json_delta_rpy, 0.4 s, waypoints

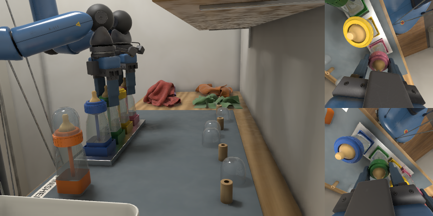R 407 -42 148, 0 0 -100, -78 62 0, 55. L 407 126 147, 0 0 -100, -78 62 0, 55. Base. Camera 700 -765 306, -18 95 -24, 98 17 -5

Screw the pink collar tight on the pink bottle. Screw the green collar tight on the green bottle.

{"right": {"position": {"x": -0.9, "y": 0.0, "z": -0.1}, "rotation": {"roll": 0.0, "pitch": 0.0, "yaw": -12.2}, "grip": 0.75}, "left": {"position": {"x": 0.2, "y": 0.0, "z": -0.3}, "rotation": {"roll": 0.0, "pitch": 0.0, "yaw": -12.0}, "grip": 0.75}, "base": {"forward": 0.1, "left": -0.1, "turn_left": 0.0}}
